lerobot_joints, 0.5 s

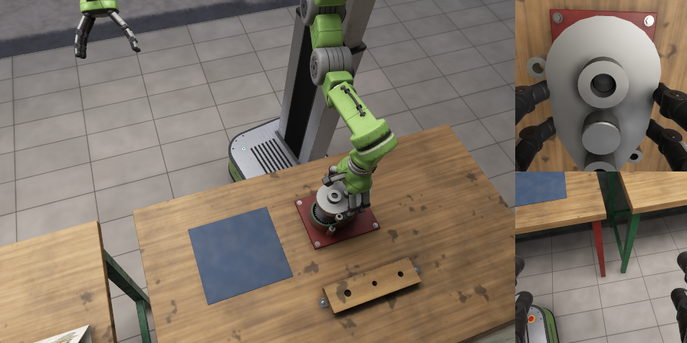R joints 6 2 88 16 84 -113 59, 608 -66 289, 21 71 -67, 95 -32 -4, 126, tips 18 -74 147, 18 74 147, -18 74 147, -18 -74 147. L joints 70 -25 78 58 57 -144 68, 215 558 141, 0 0 -100, -17 -99 0, 80, tips 19 49 147, 18 -48 147, -18 -46 147, -18 47 147. Torso joints 794. Base. Camera 672 824 1019, -28 -43 -86, -87 48 5
{"right_j1.pos": 5.7, "right_j2.pos": 1.8, "right_j3.pos": 88.3, "right_j4.pos": 15.8, "right_j5.pos": 84.1, "right_j6.pos": -113.5, "right_j7.pos": 59.4, "right_grip.pos": 100, "right_thumb_x.pos": 18.4, "right_thumb_y.pos": -73.8, "right_thumb_z.pos": 146.7, "right_index_x.pos": 18.4, "right_index_y.pos": 73.6, "right_index_z.pos": 146.7, "right_middle_x.pos": -18.4, "right_middle_y.pos": 73.6, "right_middle_z.pos": 146.7, "right_ring_x.pos": -18.4, "right_ring_y.pos": -73.6, "right_ring_z.pos": 146.7, "left_j1.pos": 69.6, "left_j2.pos": -24.6, "left_j3.pos": 77.7, "left_j4.pos": 58.0, "left_j5.pos": 57.3, "left_j6.pos": -144.4, "left_j7.pos": 68.0, "left_grip.pos": 64, "left_thumb_x.pos": 18.9, "left_thumb_y.pos": 48.8, "left_thumb_z.pos": 147.0, "left_index_x.pos": 18.4, "left_index_y.pos": -47.5, "left_index_z.pos": 146.7, "left_middle_x.pos": -18.4, "left_middle_y.pos": -45.8, "left_middle_z.pos": 146.7, "left_ring_x.pos": -18.4, "left_ring_y.pos": 46.7, "left_ring_z.pos": 146.7, "t1.pos": 794.5, "forward.pos": 0.0, "left.pos": 0.0, "turn_left.pos": 0.0}

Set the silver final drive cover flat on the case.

{"right_j1.pos": 5.7, "right_j2.pos": 1.8, "right_j3.pos": 88.3, "right_j4.pos": 15.8, "right_j5.pos": 84.1, "right_j6.pos": -113.5, "right_j7.pos": 59.3, "right_grip.pos": 100, "right_thumb_x.pos": 18.4, "right_thumb_y.pos": -73.8, "right_thumb_z.pos": 146.7, "right_index_x.pos": 18.4, "right_index_y.pos": 73.6, "right_index_z.pos": 146.7, "right_middle_x.pos": -18.4, "right_middle_y.pos": 73.6, "right_middle_z.pos": 146.7, "right_ring_x.pos": -18.4, "right_ring_y.pos": -73.6, "right_ring_z.pos": 146.7, "left_j1.pos": 69.6, "left_j2.pos": -24.3, "left_j3.pos": 75.1, "left_j4.pos": 59.2, "left_j5.pos": 55.4, "left_j6.pos": -141.8, "left_j7.pos": 66.1, "left_grip.pos": 52, "left_thumb_x.pos": 18.9, "left_thumb_y.pos": 16.2, "left_thumb_z.pos": 142.2, "left_index_x.pos": 18.4, "left_index_y.pos": 2.7, "left_index_z.pos": 132.7, "left_middle_x.pos": -18.4, "left_middle_y.pos": 1.4, "left_middle_z.pos": 133.8, "left_ring_x.pos": -18.4, "left_ring_y.pos": -3.2, "left_ring_z.pos": 132.7, "t1.pos": 794.6, "forward.pos": 0.0, "left.pos": 0.1, "turn_left.pos": 0.0}
